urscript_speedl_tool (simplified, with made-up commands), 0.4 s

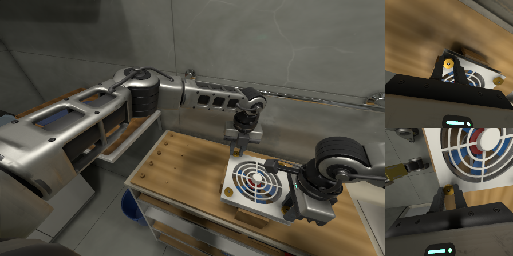R 250 408 160, 0 100 0, 30 0 95, 23. L 160 406 359, 0 100 1, 99 0 -17, 23. Base. Camera 1328, 0 63 77, 100 0 0

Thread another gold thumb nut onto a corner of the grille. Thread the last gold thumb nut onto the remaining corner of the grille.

right: speedl(in_tool([0.000, 0.000, 0.000, 0.00, 0.00, 0.00]), a=5)
right: rq_move(211)
left: speedl(in_tool([-0.001, 0.000, 0.000, 0.00, -0.01, 1.77]), a=5)
left: rq_move(212)
set_base([0.000, 0.000, 0.000])
